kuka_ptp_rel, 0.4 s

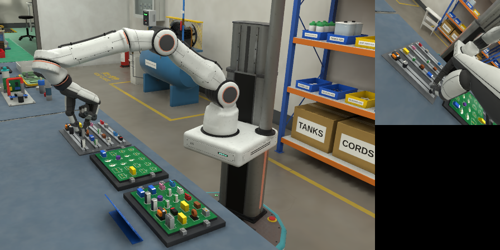R joints 23 45 58 -65 140 107, 573 -281 87, 5 0 -100, -100 8 -5, 0, tips 21 51 176, 23 79 178, 9 63 90, -14 59 80, -31 59 73. Torso joints 360. Base. Camera 1356 882 605, -72 -60 -35, -64 76 3

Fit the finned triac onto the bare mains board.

PTP_REL {A1 -11.41, A2 -11.08, A3 17.79, A4 2.47, A5 -23.01, A6 -6.99}
SET_middle({middle_x 0.1, middle_y 1.0, middle_z -0.9})
SET_ring({ring_x -0.2, ring_y 1.4, ring_z -0.6})
